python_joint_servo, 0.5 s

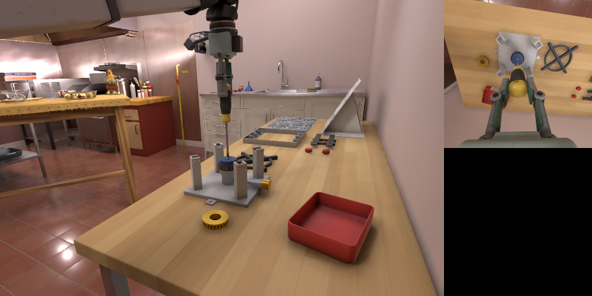R joints 16 102 196 172 0 -102 66, 827 -225 276, 0 0 -100, 99 14 0, 32. Torso joints 638. Base. Camera 239 -508 311, 85 44 -28, 44 -90 -4
arm.servo_j([0.282, 1.783, 0.196, 0.172, -0.002, -1.781, 1.152])
arm.gripper.move(0.032)
torso.move(0.638)
base.move(0.000, 0.000, 0.000)

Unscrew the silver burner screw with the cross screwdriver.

arm.servo_j([0.282, 1.778, 0.194, 0.171, 0.001, -1.776, 0.032])
arm.gripper.move(0.000)
